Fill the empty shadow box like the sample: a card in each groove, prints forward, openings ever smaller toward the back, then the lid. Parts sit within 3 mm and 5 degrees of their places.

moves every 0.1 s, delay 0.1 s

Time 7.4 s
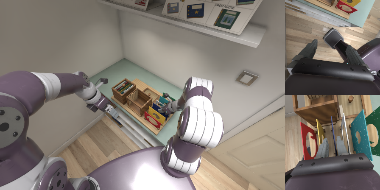C551 R535689371457582538566499575029e551579321 L459628327526596505581481444094e445534265

hold
hold
hold
hold
hold
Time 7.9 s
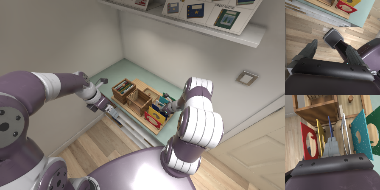C551 R535689371457582539566499575001e551579321 L459628327526596505581481444094e445534265

R500484499
R500468499
R500455499
R499448499
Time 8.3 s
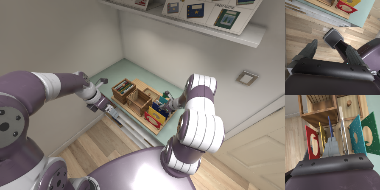C551 R535680371458582539566499575001e550573318 L459628327526596505581481444094e445534265

R499445499
R497446501
R488453511499499500500
R478463522499499499500
